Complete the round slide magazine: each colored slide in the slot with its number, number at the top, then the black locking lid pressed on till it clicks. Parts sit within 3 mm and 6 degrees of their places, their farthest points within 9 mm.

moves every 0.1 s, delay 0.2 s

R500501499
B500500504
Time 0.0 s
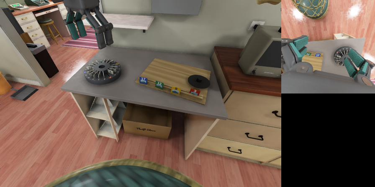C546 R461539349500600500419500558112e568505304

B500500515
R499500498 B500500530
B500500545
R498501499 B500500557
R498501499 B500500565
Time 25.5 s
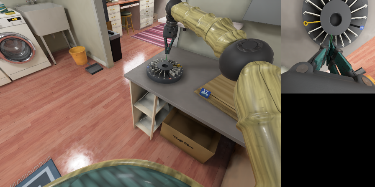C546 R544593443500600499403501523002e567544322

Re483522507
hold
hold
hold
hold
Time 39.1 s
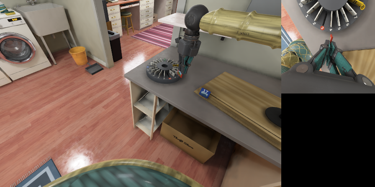C546 R552591388501600498598500518002e623532290

R488508513501502500500
R495505505
hold
R500500499501500500500
R500500499
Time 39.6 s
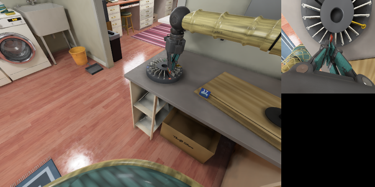C546 R542594398501600499599499513002e612534300

hold
R500503500500500499500
R500504500500499498500
R499505500500499498500
R499505500
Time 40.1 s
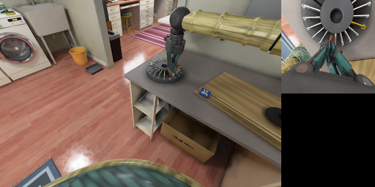C546 R542594399501600500599499513002e612534300

R499506500
R499506500
R499506500
R499506500
R500506499
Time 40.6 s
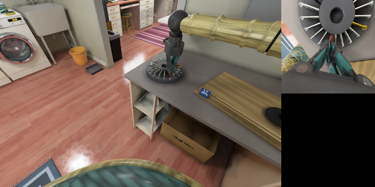C546 R542597399503600500599497514002e611535301

R500506499
R500506499
R499506499
R499506499
R499506499
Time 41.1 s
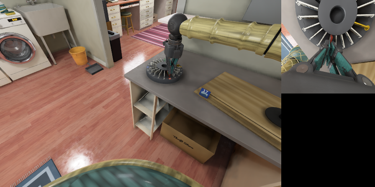C546 R542600399503600500599497514002e612537301

R500506499
R500506499
R499506499
R499507500
R499506500
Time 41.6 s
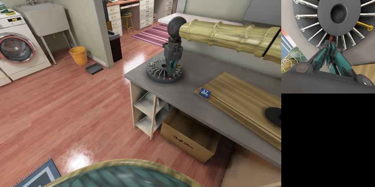C546 R542603399503600500599497514002e612538301

R499506499
R500505498
R500506499
R499506499
R499505499
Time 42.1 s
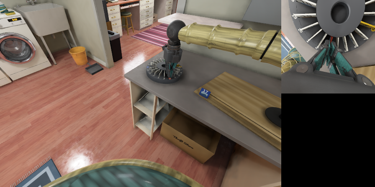C546 R542607399503600500599497514002e612540302

hold
hold
hold
hold
R500501499
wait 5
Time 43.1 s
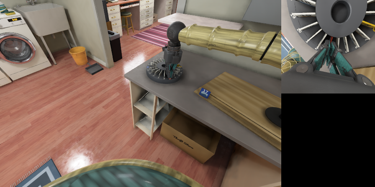C546 R542608399503600500599498514002e613540302

hold
hold
R500500499500500500510
R500500499500500500503
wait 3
R498498499
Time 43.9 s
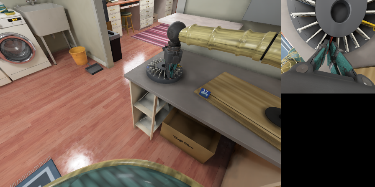C546 R542608399502600500599498514008e613540302

R498493500
R500484499
R502477497501499499500
R508476492501497499500
R515481486500494500500
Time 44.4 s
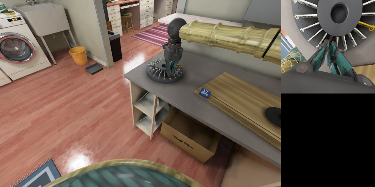C546 R542604399502600500599498514008e612538301

R525489478499490501500
R532496471499488501500
R536499468500486501500
R538500466500485500516
R539500465499484500500e536515471
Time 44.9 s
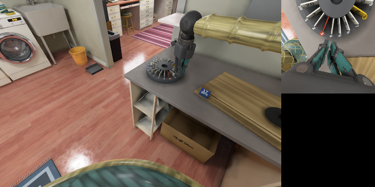C546 R554596388502600501595498530008e623534292

R539500465499484500500e535518470
R539501466499484500500
R537501467499485500500
R532502471499487500500
R525504477499490500500
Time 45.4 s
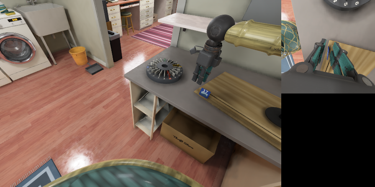C546 R575596370502600501583498556024e642538272

R516509485499493500500
R508513492499496500500
R503513496
R500509498
R499504499
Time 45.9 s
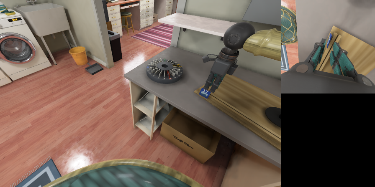C546 R585600361501600500574499568024e652541259

hold
hold
R499503500
R499506500
R499511500
R500513499
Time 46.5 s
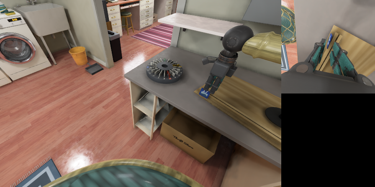C545 R585602361501600500574499567024e652542259

R500511499
R499507499e500514507
Re500512506
hold
hold
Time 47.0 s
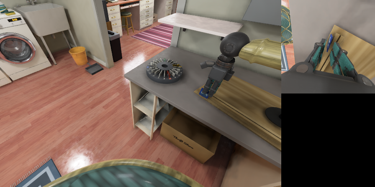C545 R585607361501600500574499567024e653545260

R499500500500500500476
hold
hold
hold
R499500499
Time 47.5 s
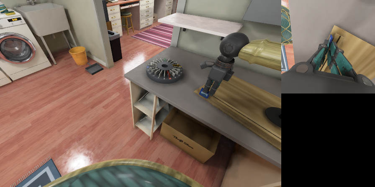C546 R585607361501600500574499567002e653546260

R499496499
R499489499
R499479499
R499472500500501500500
R494471504500506500500
R489474509500510500500
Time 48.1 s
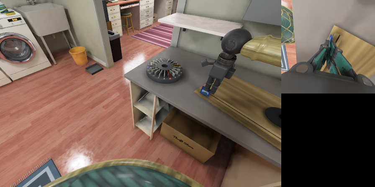C546 R585603361501600500574499567002e652543259

R484483513500514500500
R481491516500518500500
R480498517500520500500e483501526
R480500517501520500500e483503526
R480501516501519500500e483502524
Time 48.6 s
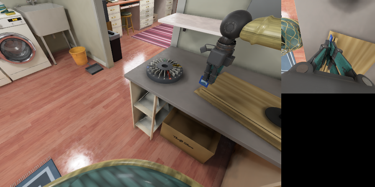C545 R579591366501600500586500550002e646535265

R480500516501519500500e482501524
R480500517500519500500e481501524
R480501517500520500500e480502525
R480501517501520500500e480502524
R480500516501519500500e480502523
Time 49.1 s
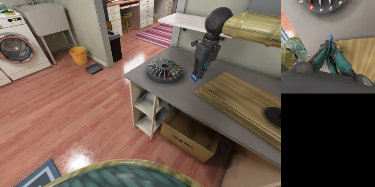C546 R569591376501600499599500516002e637532275

R480500516501519500500e480503522
R480500517500519499500
R480500517500519499500
R480500516501519500500
R480500516501520500500
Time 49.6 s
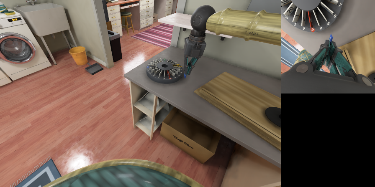C546 R559591386501600499598499479002e627529285

R481501516501520500500
R480501517501519500500
R480500516501519500500
R480500516500519500500
R480500517500519500500
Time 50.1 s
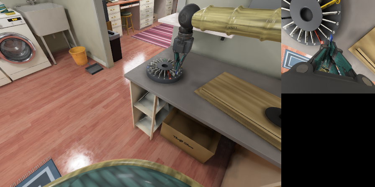C546 R549591395501600500584499446002e615526294

R480500517501519500500
R480500516501520500500
R480500516501520500500
R480501517501519500500
R481501516500519500500
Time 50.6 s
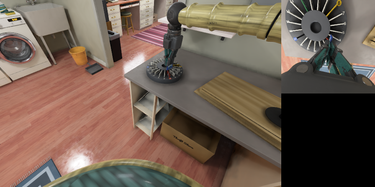C546 R539591405501600499559499419002e602524302

R481500516500519499500
R480500516501519499500
R479501516501520500500
R480501517501520500500
R481501517501519500500
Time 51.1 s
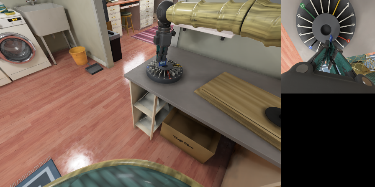C546 R528591415501600499526499404002e588524309

R480502516501519500500
R482504515501518500500
R486507511500514500500
R490508507500510500500
R495505503
